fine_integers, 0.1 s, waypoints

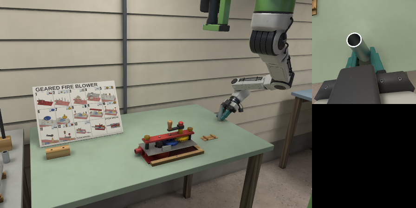R 739 -197 24, 1 71 -71, 100 -1 0, 31. Base. Camera -353 841 609, 84 -43 -33, -45 -89 4
73852,-19674,2449,-17668,-17582,-7339,3079,0,0,0

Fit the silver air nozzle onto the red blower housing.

73822,-19464,3578,-17673,-17588,-7346,1996,45,1,0
